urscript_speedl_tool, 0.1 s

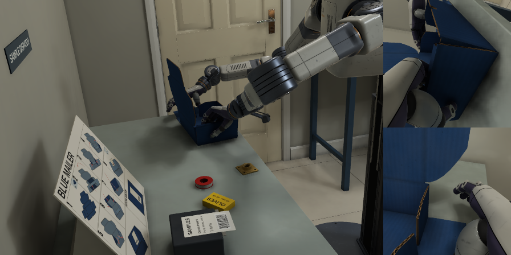R -74 615 1617, -13 78 -62, -95 -28 -14, 96, tips 16 -32 111, 22 124 112, 4 125 113, -12 125 110, -29 121 89. L 19 603 1360, -62 78 -1, 19 14 -97, 8, tips 16 -39 121, 21 -62 124, 4 -62 125, -13 -61 122, -28 -62 109. Base. Camera 1440, -3 39 92, 100 9 0

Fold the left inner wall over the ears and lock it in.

speedl(in_tool([0.000, 0.000, 0.000, 0.00, 0.00, 0.00]), a=5) # right
rq_move(0) # right
set_thumb([-0.009, 0.000, -0.002]) # right
set_index([0.000, 0.000, 0.000]) # right
set_middle([0.000, 0.000, 0.000]) # right
set_ring([0.000, 0.000, 0.000]) # right
set_little([0.000, 0.000, 0.000]) # right
speedl(in_tool([0.000, 0.005, -0.008, 0.32, -0.06, 0.01]), a=5) # left
rq_move(255) # left
set_thumb([0.000, 0.000, 0.000]) # left
set_index([-0.004, 0.017, 0.005]) # left
set_middle([0.005, 0.027, -0.002]) # left
set_ring([0.000, 0.000, 0.000]) # left
set_little([-0.001, 0.018, 0.000]) # left
set_base([0.000, 0.000, 0.00])
